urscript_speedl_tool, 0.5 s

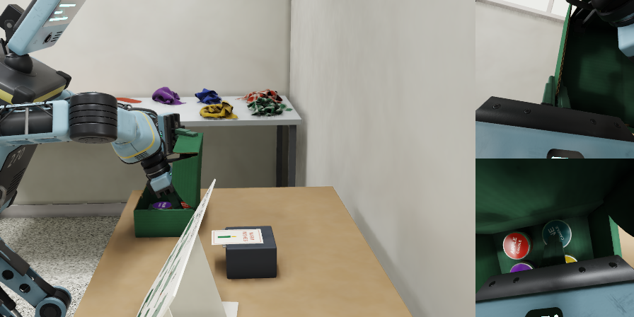R -163 542 1356, 41 91 2, 4 0 -100, 0. L -130 359 1457, 75 -2 -66, 3 100 0, 2. Base. Camera 582, 0 28 96, 100 1 0

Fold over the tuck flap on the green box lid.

speedl(in_tool([-0.016, 0.011, -0.099, 0.00, -0.16, 0.01]), a=5) # right
rq_move(255) # right
speedl(in_tool([0.024, -0.029, -0.028, -0.47, -0.05, -0.39]), a=5) # left
rq_move(172) # left
set_base([0.000, 0.000, 0.000])
